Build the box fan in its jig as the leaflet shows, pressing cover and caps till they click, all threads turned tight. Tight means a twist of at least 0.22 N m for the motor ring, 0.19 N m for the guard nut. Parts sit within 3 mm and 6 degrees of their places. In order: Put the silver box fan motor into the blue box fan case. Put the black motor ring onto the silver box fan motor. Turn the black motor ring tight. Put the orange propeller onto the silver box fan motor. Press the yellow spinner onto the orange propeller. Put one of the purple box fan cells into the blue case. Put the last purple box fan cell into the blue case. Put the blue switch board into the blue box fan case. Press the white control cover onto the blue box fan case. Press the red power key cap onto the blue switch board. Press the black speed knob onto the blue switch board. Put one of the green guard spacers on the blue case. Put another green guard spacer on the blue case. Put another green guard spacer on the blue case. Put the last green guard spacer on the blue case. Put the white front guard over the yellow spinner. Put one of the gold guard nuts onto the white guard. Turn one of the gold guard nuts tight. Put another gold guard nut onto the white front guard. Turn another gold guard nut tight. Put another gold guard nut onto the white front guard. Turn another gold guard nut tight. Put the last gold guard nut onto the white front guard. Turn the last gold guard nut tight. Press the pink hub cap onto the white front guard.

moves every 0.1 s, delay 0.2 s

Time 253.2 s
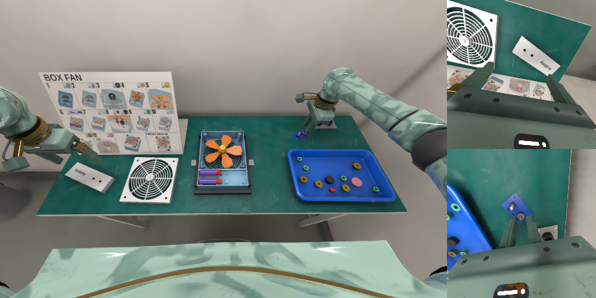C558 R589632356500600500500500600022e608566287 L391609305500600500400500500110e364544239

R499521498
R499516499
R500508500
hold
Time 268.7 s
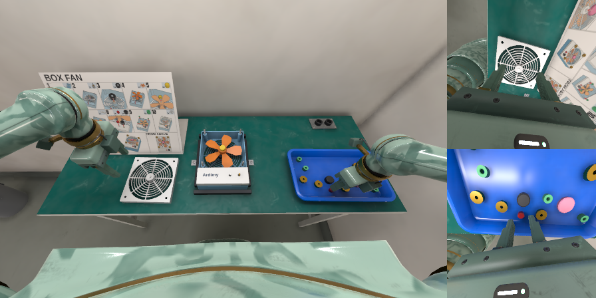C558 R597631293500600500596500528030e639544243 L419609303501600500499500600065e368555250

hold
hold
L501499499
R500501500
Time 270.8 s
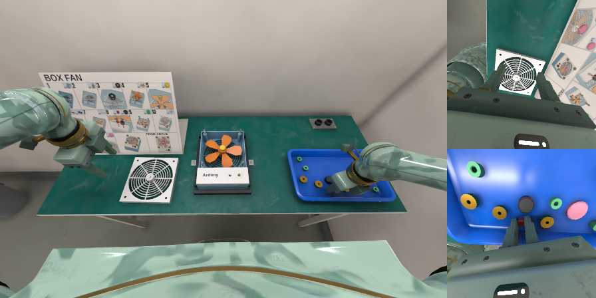C558 R594637293500600500596500528015e638548246 L414609303500600500499500600065e367554248

R445484505
R440486505e481524542
R440487505
R440487505
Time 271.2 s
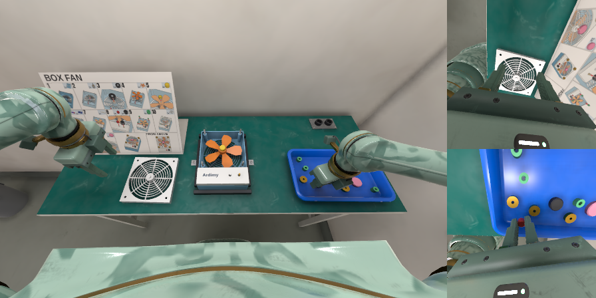C558 R572629295500600500596500527015e632556259 L414609303500600500499500600065e367554248

R440487504500501500500
R441487504
R441487505
R441487505
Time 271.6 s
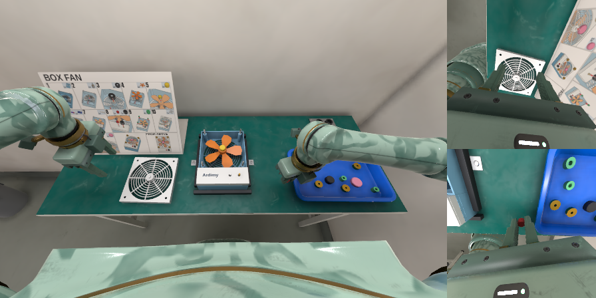C558 R546623297501600500596499527015e616564281 L414609303500600500499500600065e367554248

R440487505
R441488504
R446489504
R456491503
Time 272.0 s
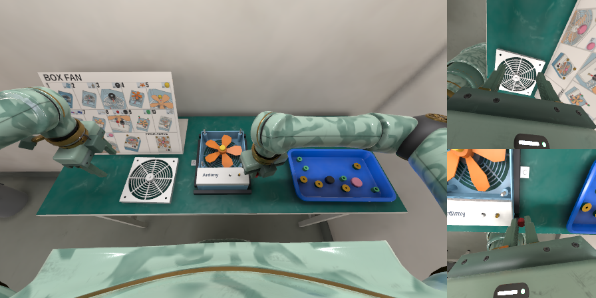C558 R521618299501600500596499527015e592563298 L414609303500600500499500600065e367554248

R471497502e472502507
R486504500
R495506500
R499504500
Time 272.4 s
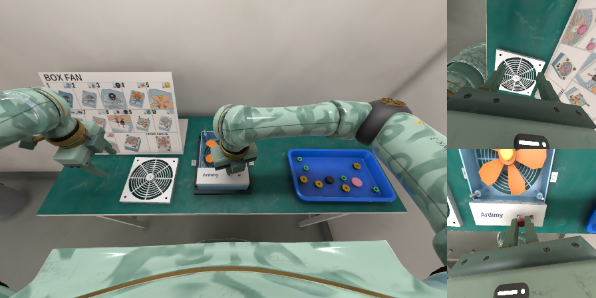C558 R507617301501600500596500527015e579564303 L414609303500600500499500600065e367554248

hold
hold
hold
hold
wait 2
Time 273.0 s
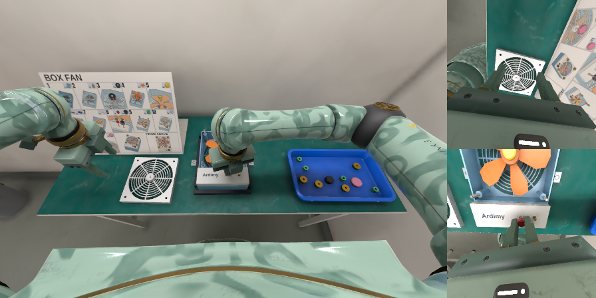C558 R507618301500600500596500527015e579564303 L414609303500600500499500600065e367554248

R500501499
R500503499
R500506499
R500509500
R500511500
R500511499
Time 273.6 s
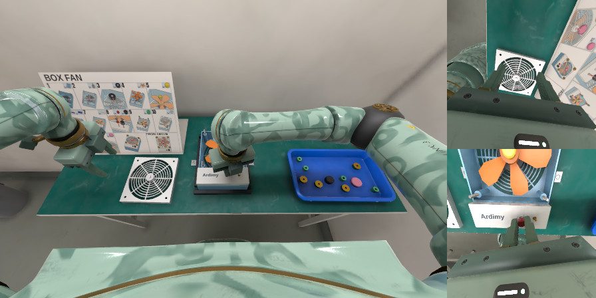C558 R507620300500600500596500527015e579566302 L414609303500600500499500600065e367554248

R500511500
R500513499
R500514499
hold
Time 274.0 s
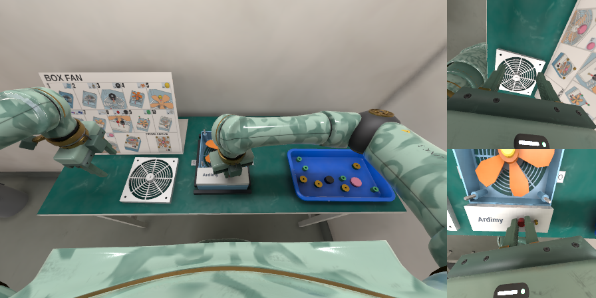C558 R506623301500600500596500527015e578568302 L414609304500600500499500600065e367554249

hold
hold
R501507499
R501502499
R500498499
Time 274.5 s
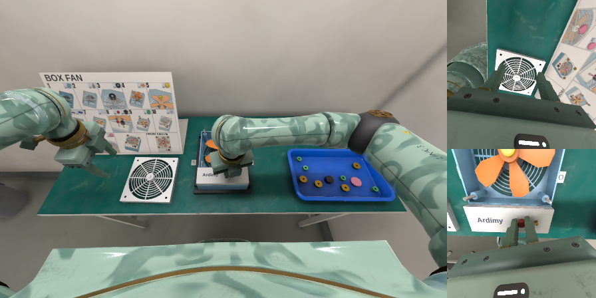C558 R507623301500600500596500527015e579568301 L414610303500600500499500600065e367554249

R500495499
R500494499
hold
hold
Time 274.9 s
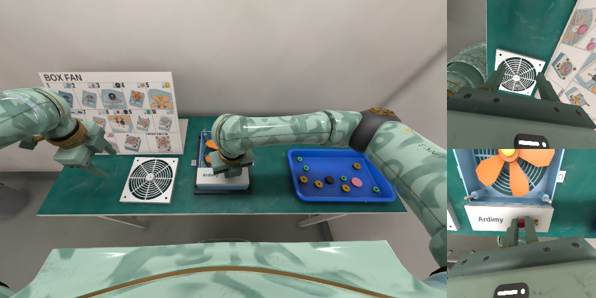C558 R507622300500600500596500527015e579567302 L414609303500600500499500600065e367554248

hold
R501501500
R501504500
R500503500
hold
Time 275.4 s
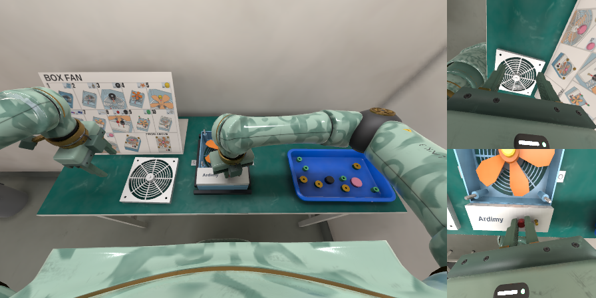C558 R507623300500600500596500527015e579567301 L414609303500600500499500600065e367554248

hold
hold
R500500499500500500510
R500500499500500500509
hold
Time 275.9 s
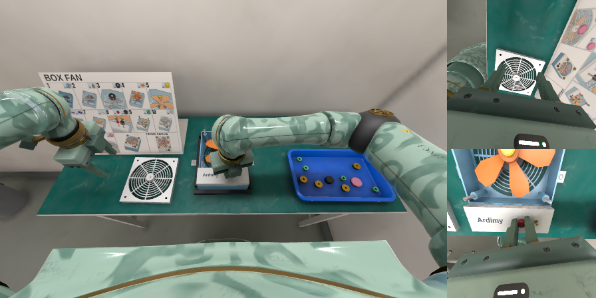C558 R507623300500600500596500527015e579568301 L414609303500600500499500600065e367554248

hold
R505494500e504499499
R512484500500499500500e512492501
R526482500500497500500e526488498
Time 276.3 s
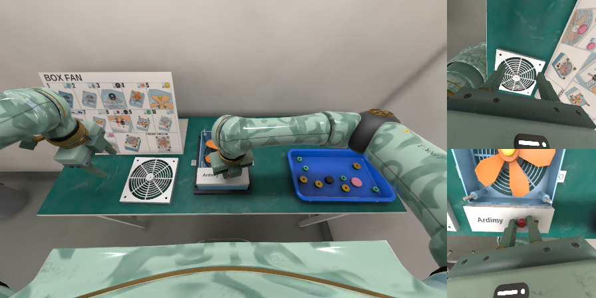C558 R507623300500600500596500527024e579568301 L414609303500600500499500600065e367554248

R546490501500496500500e545492487
R562500502500496499500e557497475
R570511502500495498500
R569516503499495498500
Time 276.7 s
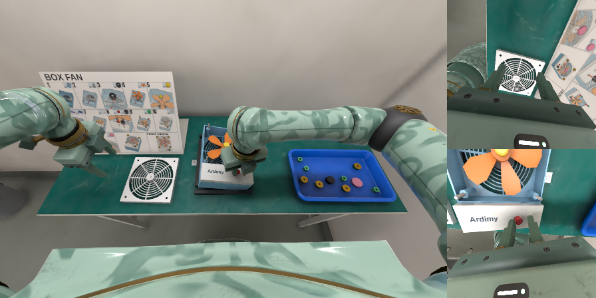C558 R520616301498600500595502531025e597564296 L414609303500600500499500600065e368554249

R564513501499495497500
R564513500500495497500
R563509501501495498500
R563508501500495499500
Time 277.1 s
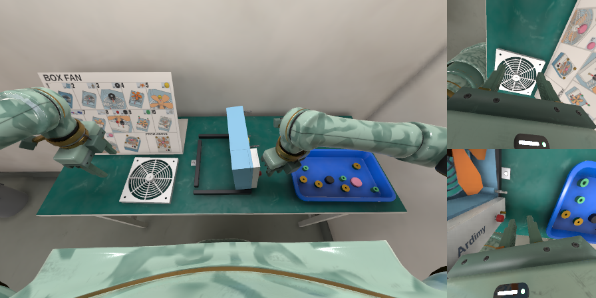C558 R548621301499600500592501538024e620562277 L414609303500600500499500600065e367554248

R562508501500495499500
R562508501500495499500
R561508501500495499500
R553507501500496500500
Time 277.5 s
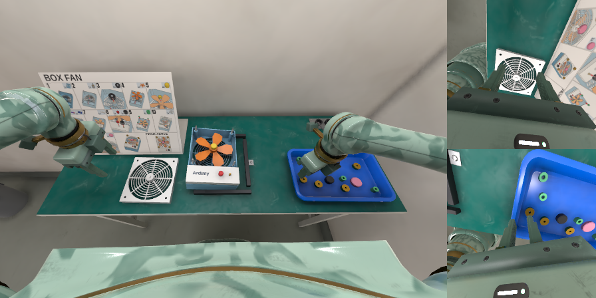C558 R575625302500600500589500545024e633553258 L414609303500600500499500600065e367554248

R541507501501496500500
R527508500
R513511500500499499500
R504510500
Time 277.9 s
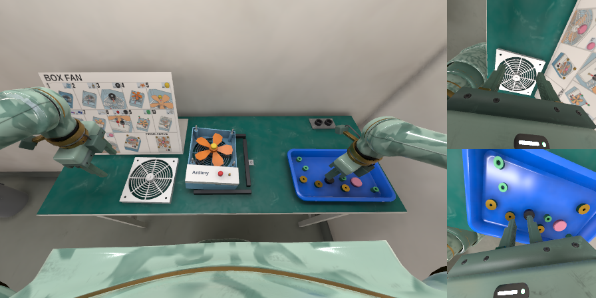C558 R596628302500600500586500551024e637547248 L414609303500600500499500600065e367554248

hold
hold
hold
hold
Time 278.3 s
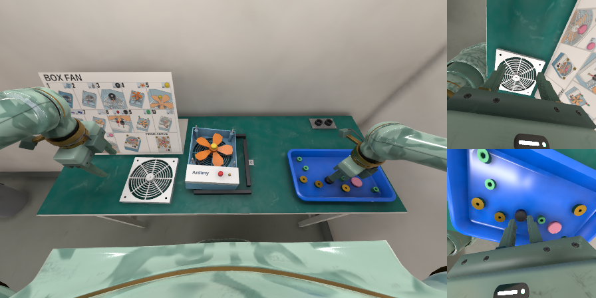C558 R598631302500600500586500551024e637548249 L414609303500600500499500600065e367554248

hold
R500500500500500500518
hold
hold
hold
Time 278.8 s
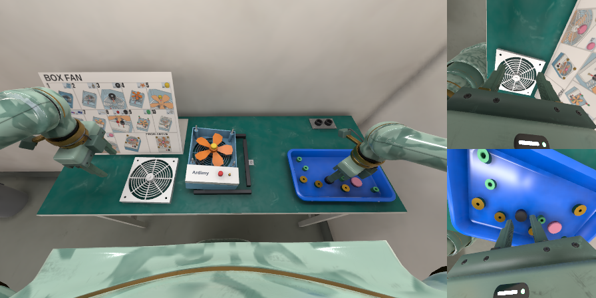C558 R598631302500600500586500551042e637548249 L414609303500600500499500600065e367554248

R499505499
R499514499
R499519499
R500518499
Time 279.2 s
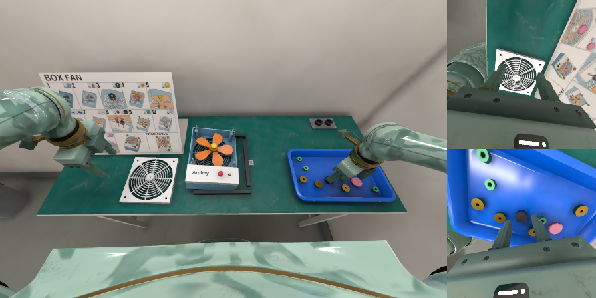C558 R598634302500600500586500551042e637550250 L414609303500600500499500600065e367554248

R500513499
hold
hold
hold
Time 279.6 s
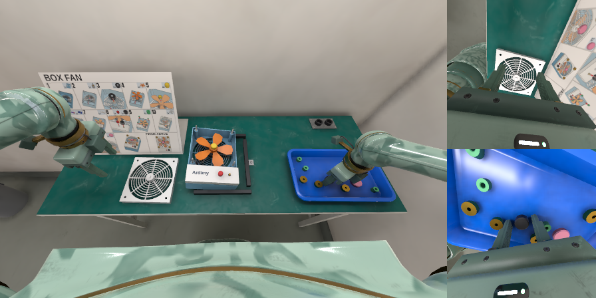C558 R598640302500600500586500551042e636552251 L414609303500600500499500600065e367554248

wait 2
R500500500500500500460
R500500500500500500460
R500500500500500500460
R500499500500500500490
R497493500500500500490
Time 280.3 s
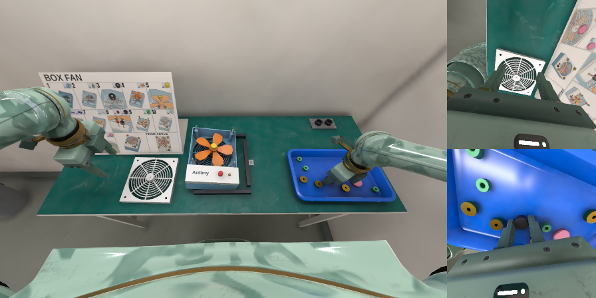C558 R598640302500600500586500551027e636552251 L414609303500600500499500600065e367554248

R492481499500499500490
R479473499500497500500
R462473499500495500500
R450479499500494500500
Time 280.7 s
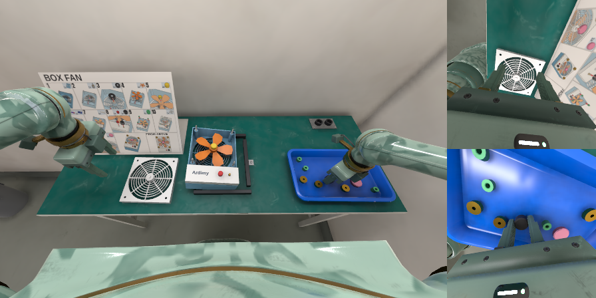C558 R595634302500600500585500552026e636551251 L414609303500600500499500600065e367554248

R445485499500494501500
R443488499500494501500
R442488498500493500500
R442489498500493500500
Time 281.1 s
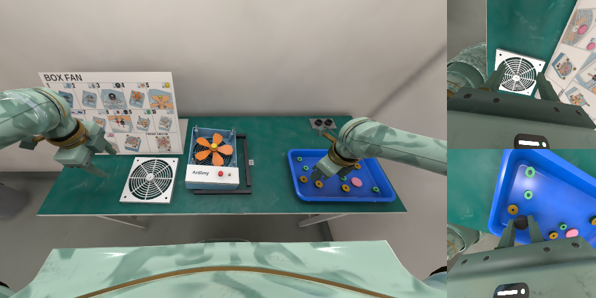C558 R573626302500600500581500559026e630558263 L414609303500600500499500600065e367554248

R443489499499493500500e465512545
R444489499499493500500
R443488498500493500500
R444489498500493501500
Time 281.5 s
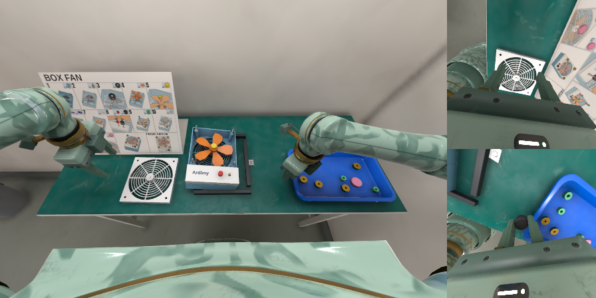C558 R548621301500600500574500567026e614564282 L414609303500600500499500600065e367554248

R445489498500493501500
R451490498500494501500
R461493499500496500500
R473498499500497500500
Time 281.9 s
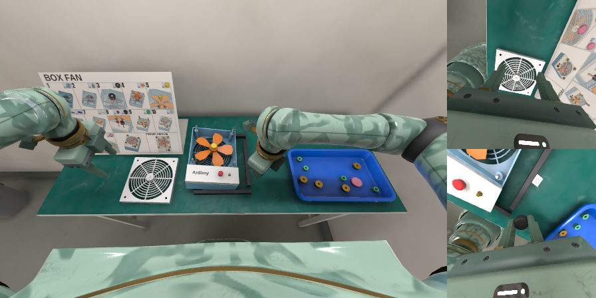C558 R524617300500600500566500575026e594564298 L414609303500600500499500600065e367554248

R487505499500498501500
R496507499e497510497
Re500507497
R500500500
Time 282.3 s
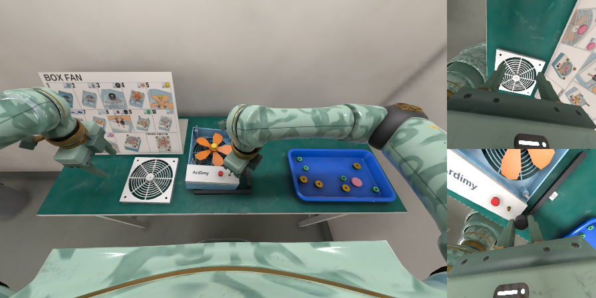C558 R514617300500600500563500577026e586565300 L414609303500600500499500600065e367554248

hold
hold
hold
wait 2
R502501499
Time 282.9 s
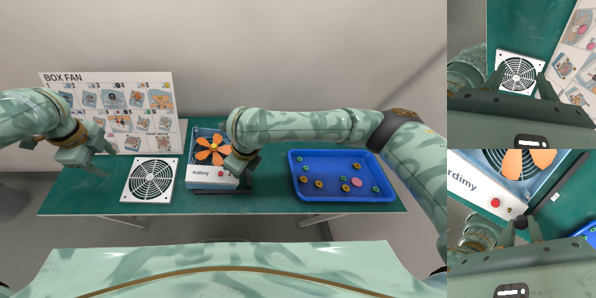C558 R514617300500600500563500577026e586566300 L414609303500600500499500600065e367554248

R503502499501500501500
R502502499
R501501499
R500503499
R500506499
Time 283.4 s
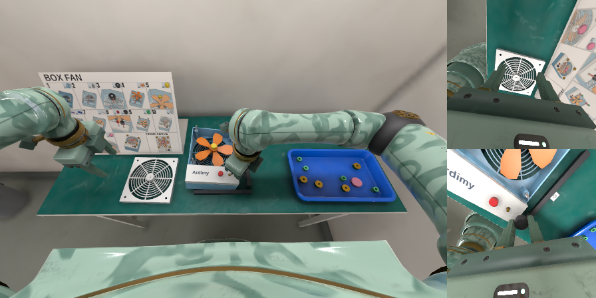C558 R515618300499600501563500577026e588567299 L414609303500600500499500600065e367554248

R500507500
R500507500
R500507500
R500508499
